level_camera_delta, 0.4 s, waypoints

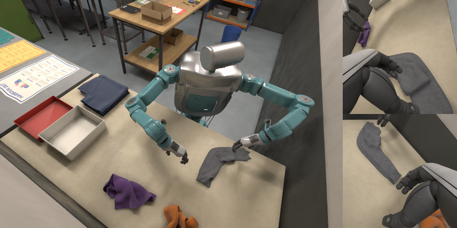R 77 753 321, 0 100 0, 92 0 -40, 60, tips 15 9 125, 21 84 126, 4 84 125. L 452 788 397, 7 100 1, 99 -8 13, 73, tips 15 -3 124, 21 -91 126, 4 -91 125. Base. Camera 1684, 6 79 61, 100 -7 0

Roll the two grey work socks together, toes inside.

R500500500500500500501t500500500i500499500m500499500 L523509503496500528507t500504500i500497500m500497500 B500500500
